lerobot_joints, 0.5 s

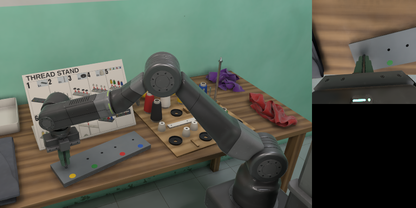R joints -65 57 50 0 73 60, 402 574 53, 0 -1 -100, 9 -100 1, 7. Torso joints 357. Base. Camera -488 649 777, 78 -37 -50, -41 -91 3
{"j1.pos": -64.8, "j2.pos": 57.2, "j3.pos": 49.9, "j4.pos": -0.1, "j5.pos": 73.0, "j6.pos": 60.0, "grip.pos": 6, "t1.pos": 356.6, "forward.pos": 0.0, "left.pos": 0.0, "turn_left.pos": 0.0}

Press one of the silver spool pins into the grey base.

{"j1.pos": -64.9, "j2.pos": 58.9, "j3.pos": 50.8, "j4.pos": 0.0, "j5.pos": 70.4, "j6.pos": 60.0, "grip.pos": 0, "t1.pos": 356.2, "forward.pos": 0.0, "left.pos": 0.0, "turn_left.pos": 0.0}
